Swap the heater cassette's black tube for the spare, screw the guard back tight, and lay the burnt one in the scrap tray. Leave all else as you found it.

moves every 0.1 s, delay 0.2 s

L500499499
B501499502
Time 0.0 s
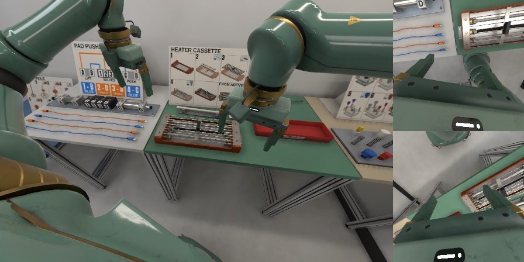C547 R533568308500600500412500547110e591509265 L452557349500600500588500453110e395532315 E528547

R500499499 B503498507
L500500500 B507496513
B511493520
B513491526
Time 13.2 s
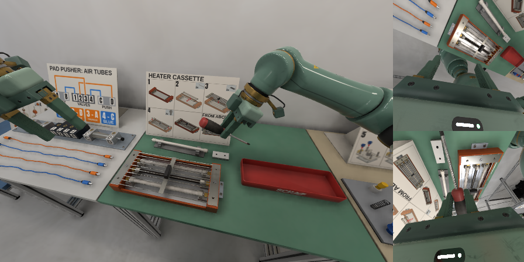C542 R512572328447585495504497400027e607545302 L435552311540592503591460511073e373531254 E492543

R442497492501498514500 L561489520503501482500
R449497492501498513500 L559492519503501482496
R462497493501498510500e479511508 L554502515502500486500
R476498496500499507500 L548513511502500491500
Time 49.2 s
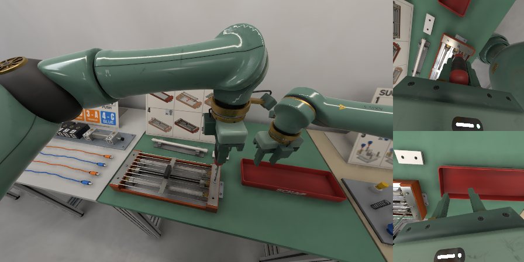C542 R560596316500600500600500509046e625539285 L518569303501600500472500404029e446525297 E492543

L500500498500559500500
L500500498500559500500
L500500499500559500500e504511501
L501500499500559500500e502503500
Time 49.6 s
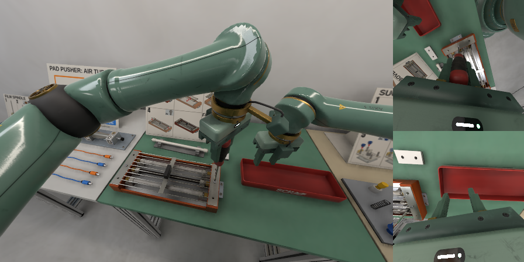C542 R560596316500600500600500509046e625539285 L518569303500600500407500463029e448534298 E492543

L500499499501559500500e500500500
L500499499500559500500e499499500
L500500500500558500500e499499500
L500499500500558500500e499498500
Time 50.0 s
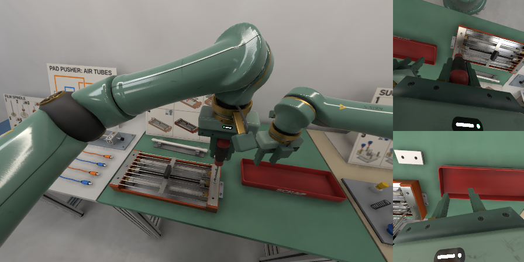C542 R560595316500600500600500509046e625539286 L518569303500600500408500539029e448535298 E492543

L500499499500555500500e499499500
L500500499500534500500
L500501499500512500500
L500505499
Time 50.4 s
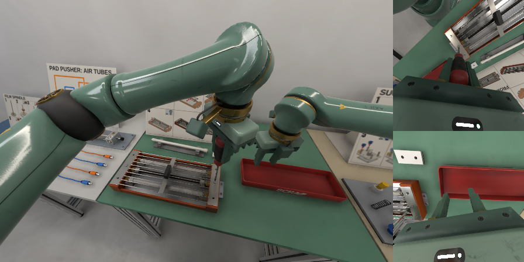C542 R560595316500600500600500509046e625539285 L518569303500600500459500591029e448535298 E492543

L500508499
L500506500
hold
hold
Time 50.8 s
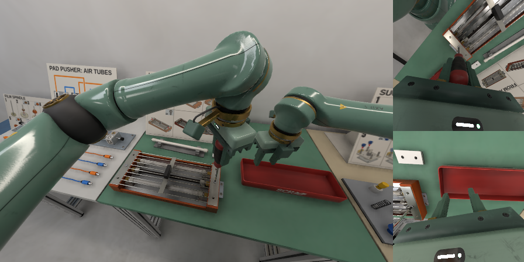C542 R560595316500600500600500509046e625539285 L518571303500600500460500591029e448537299 E492543

hold
L499502500500476500500
L499503500500452500500
L499503500500443500500
L499503500500441501500
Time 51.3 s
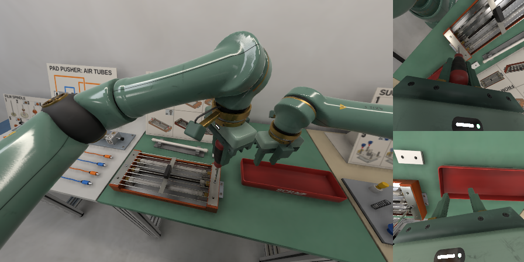C542 R560595316500600500600500509046e625539286 L518571303501600500439500579029e447533298 E492543

L500503500500441501500
L499503500499442501500
L499503501499442501500
L499503500499441501500
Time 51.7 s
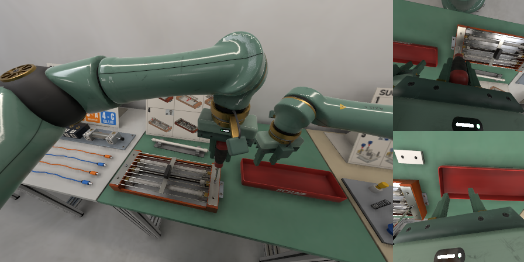C542 R560595316500600500600500509046e625539286 L518571303501600501400501505029e445520296 E492543

L499503500500441501500
L499503500500442501500
L500503500499441501500
L500502500499442501500
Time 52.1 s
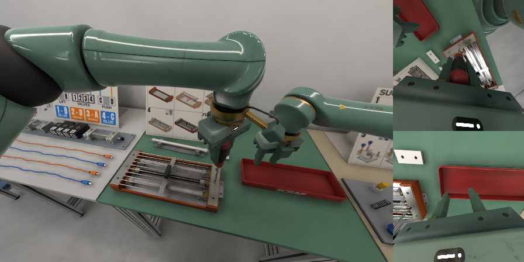C542 R560595316500600500600500509046e625539286 L518571303501600500440501420029e446509292 E492543

L500502500500442501500
L499502500500442500500
L499502500500442500500e506486491
L499502500500442500500e504494496
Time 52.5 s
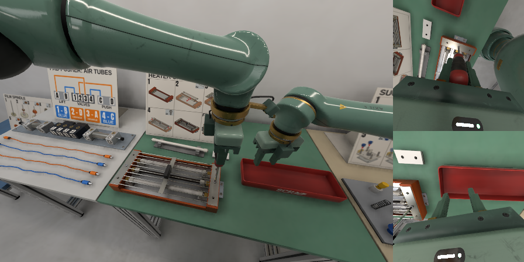C542 R560595316500600500600500509046e625539286 L518571303500600500512500401029e449498287 E492543

L500502500500441500500e502498499
L500502500500442500500e501500500
L500502500500441500500e501500500
L500502500500441499500e499501501
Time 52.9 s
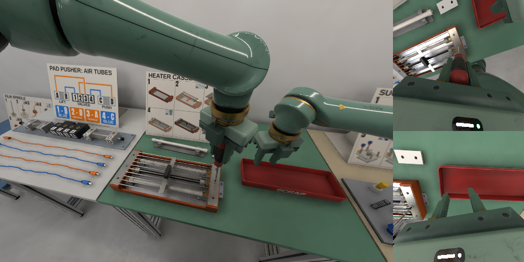C542 R560596316500600500600500509046e625539286 L518572303500600500589500454029e450497285 E492543

L500502500500442499500e498503502
L500502500500446499500e500500500
L500502500500466499500
L500502500501488500500
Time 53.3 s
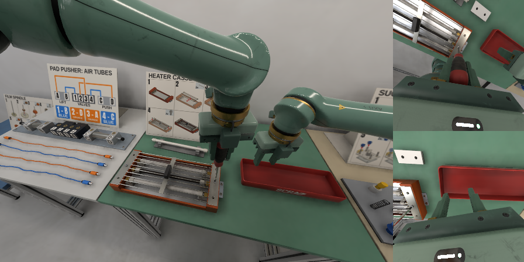C542 R560595316500600500600500509046e625539286 L518571303500600500593500537029e450496285 E492543

hold
hold
L500496501
L498490501500502499500
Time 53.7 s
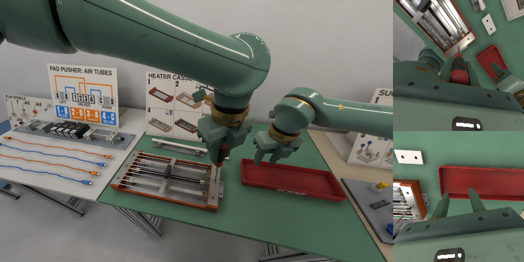C542 R560596316500600500600500509046e625539286 L518572303500600500589500546029e450496285 E492543

L490486502500516499500
L479485504500532500500
L469485506500545501500
R498500500 L463484507500554501500
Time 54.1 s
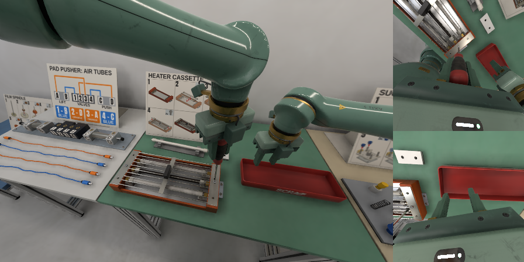C542 R559596316500600500600500509046e625539286 L515567304501600500595499531029e444496286 E492543

R493499500 L461486508500557500500
R485498500500501500500 L461489508500558501500
R472498501500503500500 L461492508500558501500
R462497502500504500500 L461495508500558501500
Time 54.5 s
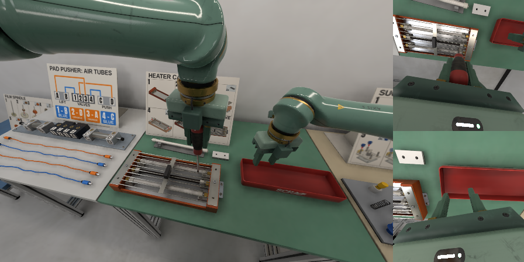C542 R556595316500600500600500508046e623539288 L497560308501600500582500443029e426505289 E492543

R455496503500504500500 L461497508500559501500e469532503
R452497503500504500500 L461499508500559501500e473533501
R452497502500505500500 L462500508500558501500e474531498
R451497502500505500500 L462499507500558501500e475523494
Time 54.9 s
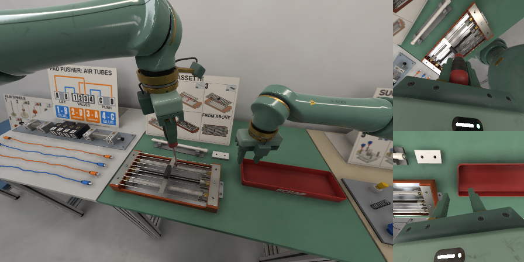C542 R540594317500600500600500503046e608540302 L482558311501600500518500402029e412518289 E492543

R452499502500504501500 L462500508500558501500e475514490
R452500502501504501500 L461501508500559501500e474507486
R452501502501505501500 L462503508500558500500e475502484
R450501502500505501500 L461504507500559500500e475504483
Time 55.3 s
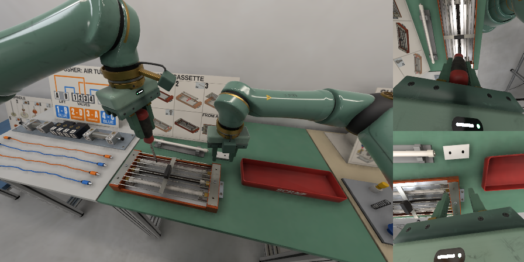C542 R519593319500600500600500496046e588541312 L466559315500600500436500423029e401526285 E492543

R451502502500504500500 L462506507500559500500e477508484
R452502503500504500500 L463508508500558500500e480509485
R454503503501504501500 L464510507500555500500e481511485
R457503502501504501500 L467511506501551500500e484514487
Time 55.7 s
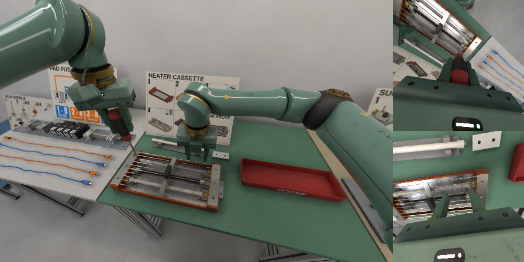C542 R498594319501600500599499489046e566542316 L449561318501600500400501501029e391529278 E492543

R469502501500503501500 L478512504501535500500e490515492
R481501502500502501500 L489512502500518500500
R492500501 L497508500500507501500
hold
